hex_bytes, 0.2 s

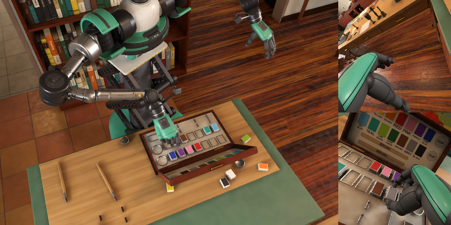R 27 1030 662, 23 97 6, 38 -3 -92, 17, tips 16 24 124, 15 68 125, 6 45 63, -10 42 56, -22 42 51. L 409 927 1083, 1 100 0, -73 1 69, 96, tips 15 12 123, 21 -106 124, 4 -106 125, -13 -107 122, -28 -104 102. Base. Camera 1075, 0 79 61, 100 0 0

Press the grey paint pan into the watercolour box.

7F580382D800800800FAD800800800800800800800800800800800800800800800800800800800800800000800800800800800800800800800800800800800800800800800800
